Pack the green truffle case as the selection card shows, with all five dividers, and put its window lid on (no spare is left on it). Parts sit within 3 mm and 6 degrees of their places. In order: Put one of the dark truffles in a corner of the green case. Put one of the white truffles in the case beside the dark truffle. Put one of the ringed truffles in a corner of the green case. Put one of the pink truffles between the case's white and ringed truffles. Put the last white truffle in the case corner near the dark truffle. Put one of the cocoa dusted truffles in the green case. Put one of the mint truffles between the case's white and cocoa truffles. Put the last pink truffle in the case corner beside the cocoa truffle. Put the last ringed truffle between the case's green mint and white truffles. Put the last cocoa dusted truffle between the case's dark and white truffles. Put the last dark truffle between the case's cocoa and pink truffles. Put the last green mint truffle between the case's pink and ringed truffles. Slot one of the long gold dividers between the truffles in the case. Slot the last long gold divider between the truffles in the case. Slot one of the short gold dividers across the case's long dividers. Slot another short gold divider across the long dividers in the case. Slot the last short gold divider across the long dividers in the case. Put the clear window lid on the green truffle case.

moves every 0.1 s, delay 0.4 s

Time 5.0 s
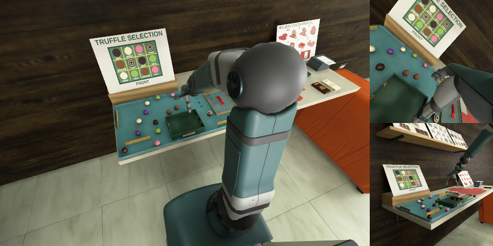C552 R502640397501600500477500597096t515488623i521606624m504606625e527534300 E486552

hold
Rm500498500
Ri498500500m500481499
Ri496500500m500456485
Ri495500500m501445462
Rm502460457
Ri498500500m502483469
Rm501496487
Rm500499493
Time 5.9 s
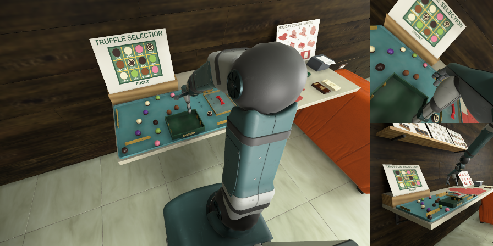C552 R502640397501600500477500597086t515488623i518605624m504572617e527534300 E486552

hold
R500497500m500500497
R500491500e500491500
R500483500e500482501
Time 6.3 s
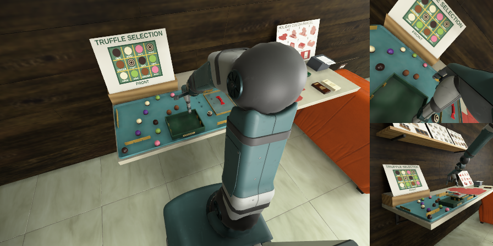C552 R502640397501600500477500597072t515488623i516605624m506544578e527534300 E486552

R500477500e500478500
R500474500e501478497
R500476500e500479498
R500479500e500479500
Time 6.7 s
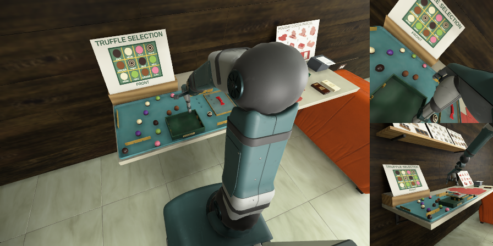C552 R502639397501600500477500597072t515488623i516605624m506544575e528535300 E486552

R500482500e500480501
R500487500e499481504
hold
hold
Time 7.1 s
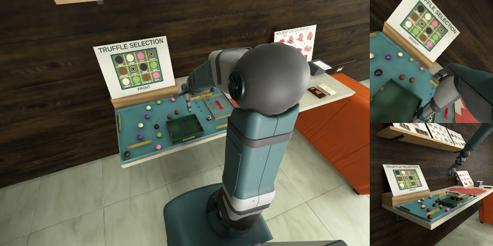C552 R502638397501600500477500597072t515488623i516605624m506544574e528535300 E486552

hold
hold
hold
R495501496500498500500t500507502i500494502
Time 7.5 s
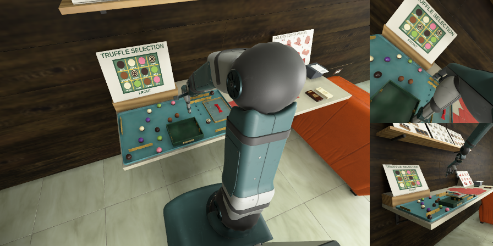C552 R502640397501600500477500597072t515488623i516605624m506544574e527534301 E486552

R489504490500496500500t500512501i500489501
R478508480500493499500i500488501
R469512472500490499500t500511500i500489500
R463514468501488499500t500511500i500489500
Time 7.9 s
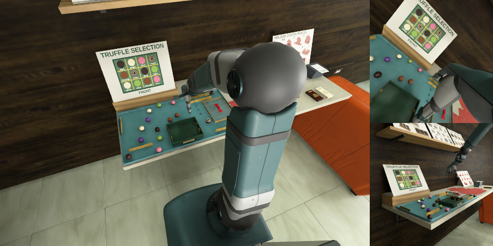C552 R502640397501600500477500597072t515488623i516605624m506544574e527534301 E486552

R459514466501487499500t500512500i500488500
R458515465500486499500t500512500i500489500
R457516464500486499500t500510500i500489500
R457516463500485500500t500509500i500495500
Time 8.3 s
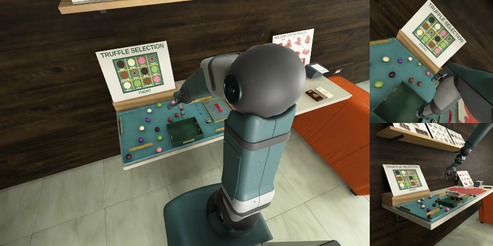C552 R492644387502600501465500594050t515502624i516590626m506544574e526534298 E486552

R457515463501485500500t500502500i500496500
R456515463500485500500t500502500
R456516462500485499500i500497500
R456516462501484500500t500506499i500493499m500500497
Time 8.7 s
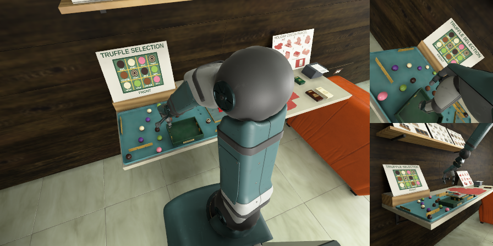C552 R475651373504600503446500584029t515516625i516576626m506544574e522534297 E486552

R457516462501485500500t500502500i500498500m500500499
R457515462500485500500i499501500m500500501
R457515462500485500500
R457516461501485500500
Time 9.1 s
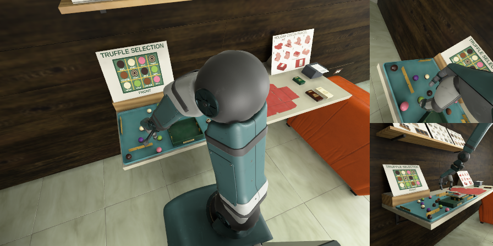C552 R457658358505600505428500569024t515519625i516573626m506544574e515535297 E486552

R457516461501485500500i500501500
R457515461500486500500
R457515462500487500500
R458516462501487500500
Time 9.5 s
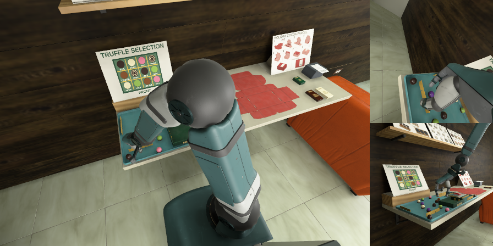C552 R439664343504600507414500551022t515521625i515572625m506544574e505538297 E486552

R458516462501487501500
R458515461501488501500
R459515462501488500500
R461514464501489500500
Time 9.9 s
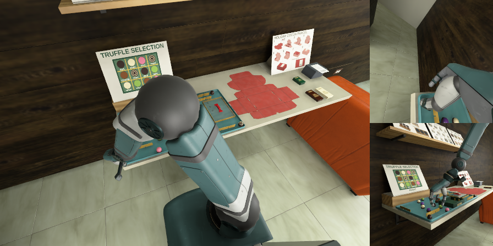C552 R421671328504599509405501532023t515521625i515573625m506544574e492544296 E486552

R465513467501491501500
R474510475500493501500
R484506483500496501500
R492502491500498501500
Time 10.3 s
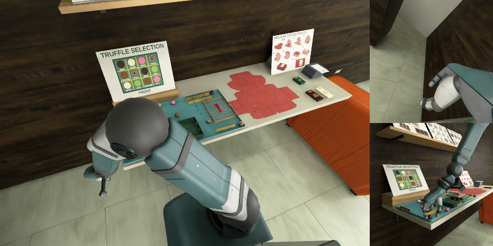C552 R404678313502599512401501514023t515521625i515573625m506544574e480551292 E486552

hold
hold
R500500500500500500500
hold
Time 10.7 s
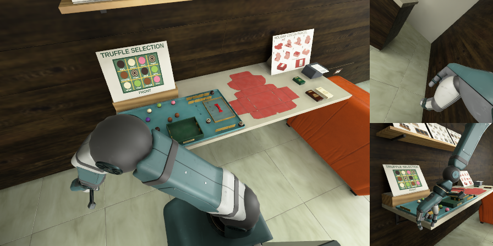C552 R394682304501599513400500505023t515521625i515573625m506544574e473557288 E486552

B501500494
B502500483
B503500471
B504500459
R501500501 B505500449
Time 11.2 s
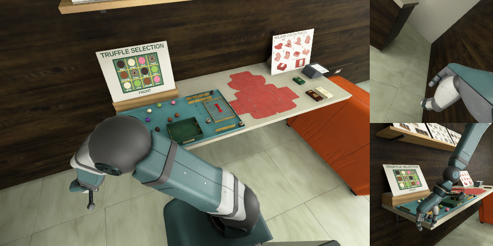C552 R394682303501599513400500505023t515521625i515573625m506544574e472557288 E486552

B507500441
B508500434
R500499501 B508499428
B508499425
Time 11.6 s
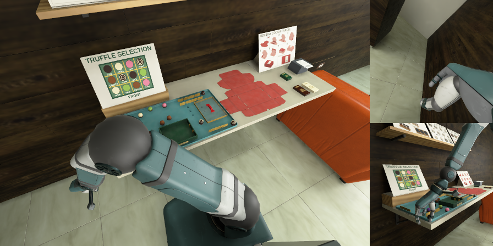C552 R394682304501599513400500505023t515521625i515573625m506544574e472557287 E486552

B508499424
B508499424
B508499427
B508499431
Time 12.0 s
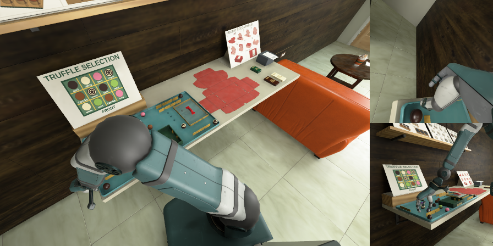C552 R394682304501599513400500505023t515521625i515573625m506544574e472557286 E486552

B507499437
B506500445
B505500455
B504500465
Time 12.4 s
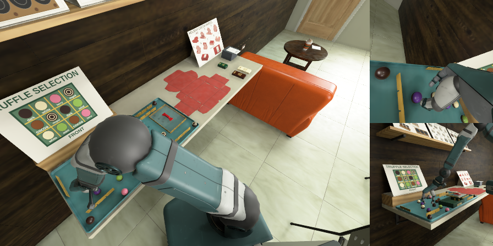C552 R394682304501599513400500505023t515521625i515573625m506544574e472557286 E486552

R500500499 B503500475
B501500487
R500500499
hold
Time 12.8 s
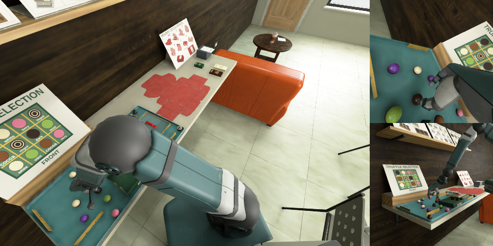C552 R394682304501599513400500505023t515521625i515573625m506544574e472557287 E486552

hold
hold
E502500
E517502
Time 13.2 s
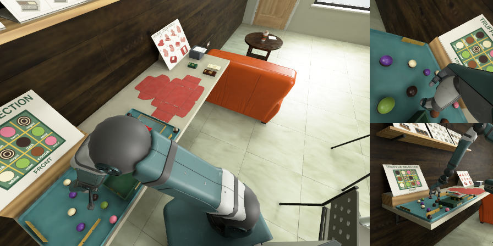C552 R394682303501599513400500505023t515521625i515573625m506544574e472557288 E486552

E544504
E577507
E608509
E631511
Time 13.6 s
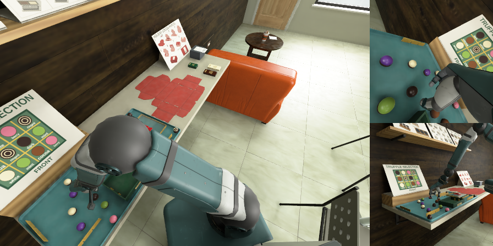C552 R394682304501599513400500506023t515521625i515573625m506544574e473557288 E486552

E644513
E646513
E636512
E616510
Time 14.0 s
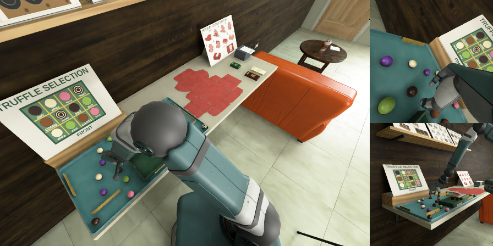C554 R423681336505599512408500539023t515521625i515573625m506544574e492557294 E506554

E586508
E551505
hold
hold
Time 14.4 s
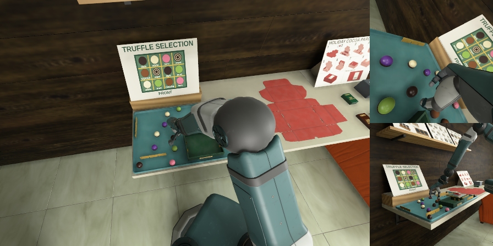C557 R495681361511599507448500585023t515521625i515573625m506544574e527556288 E541557

hold
hold
hold
hold
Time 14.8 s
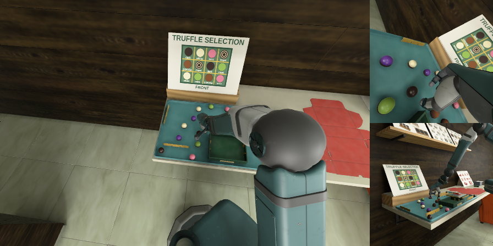C558 R524680359512599504469500595023t515521625i515573625m506544574e538556280 E555558

R495502499500499500500
R490504499500498500500
R489504499500498500500
R490504499500498500500
R493502499
hold
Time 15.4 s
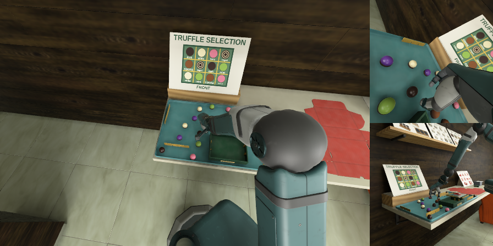C558 R524681359512599504469500595023t515521625i515573625m506544574e538556280 E555558

hold
hold
R500507500
R500514500
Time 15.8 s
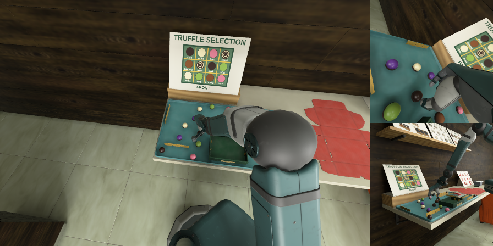C558 R520682359512599504466500594023t515521625i515573625m506544574e536557281 E555558

R501519500
R501521500t500506500i500495500
R500517500
R500511500t500505500i500495500
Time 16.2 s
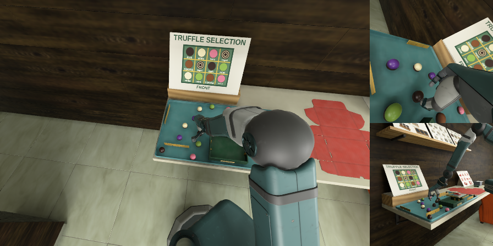C558 R520684359512599504466500594023t515521625i515573625m506544574e536558282 E555558

R500505500t500505500i500494500
Rt500505500i500494500
Rt500503499i500497499m500500499
Rt501506498i501494498m500500497
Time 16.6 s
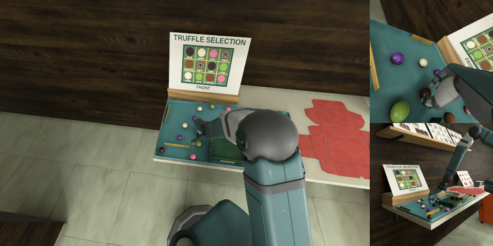C558 R520692359512599504466500594016t515526625i515569626m506544574e535563286 E555558

R500500499
R500495499t501508498i501492498m500500497
R500488500m500500497
R501477500t500507499m500500497
R502468499m500500497
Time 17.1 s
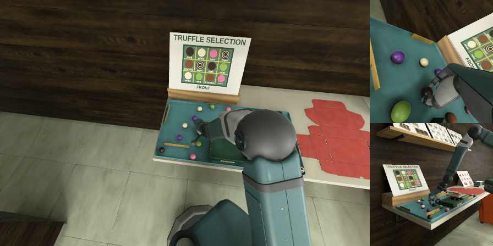C558 R520693359512599504466500594013t515527624i515567626m506544573e535564286 E555558

R507468495500501500500
R515474491500503500500m500500497
R525486484499505500500
R533496480499506500500
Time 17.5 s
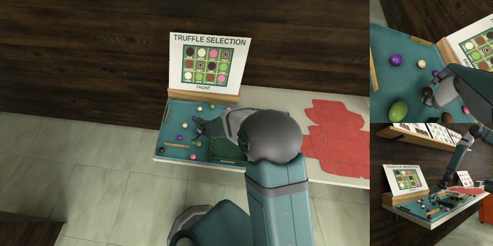C558 R520688359512599505466500594013t516528624i515567625m506544569e536561284 E555558

R535503479500506500500m500501498
R531507481500506500500
R523507486500505500500
R515505492
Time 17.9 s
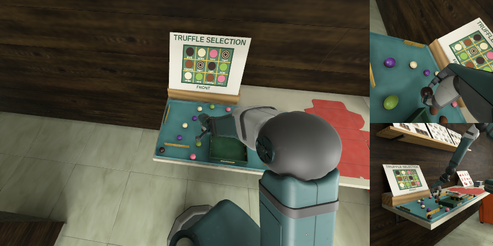C558 R526677354512599504470500595013t515528625i515566625m506544566e539552276 E555558

R508502496
hold
R501500500
R501500500500500500500
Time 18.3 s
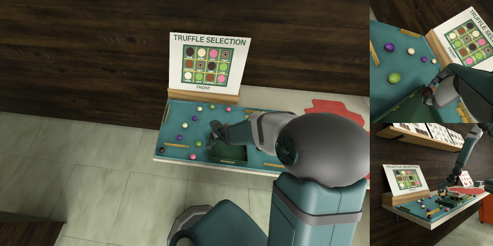C558 R539679346512599503479500598013t515528625i515566625m506545564e545550274 E555558

R501501500
R500507500
R499514500
R499522500
R500525500
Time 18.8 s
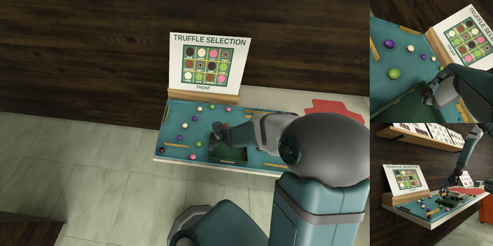C558 R541679345513599503479500598013t515528625i515566625m506545564e545550274 E555558

R500519500500500500500
R500511500t500506499i500495499
R500505500t500502500i500498500
Rt500499500i500501500
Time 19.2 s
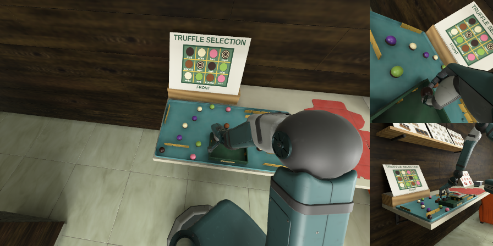C558 R540686345512599503479500598013t515528625i515566625m506545564e545553278 E555558

Rt500497500i500503500
Rt500496500i500504500
hold
Rt500497500i500501500m500499503
